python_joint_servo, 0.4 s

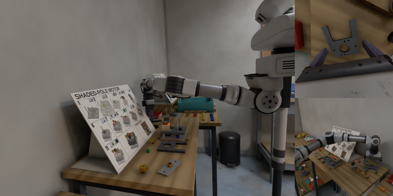R joints -13 103 96 70 76 89 -88, 819 -236 29, 0 0 -100, -53 85 0, 110. Torso joints 550. Base. Camera 470 806 304, 32 -94 -13, -95 -31 -7
arm.servo_j([-0.225, 1.800, 1.673, 1.221, 1.321, 1.556, -1.542])
arm.gripper.move(0.110)
torso.move(0.550)
base.move(0.000, 0.000, 0.000)

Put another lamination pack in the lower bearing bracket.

arm.servo_j([-0.225, 1.781, 1.687, 1.230, 1.335, 1.535, -1.546])
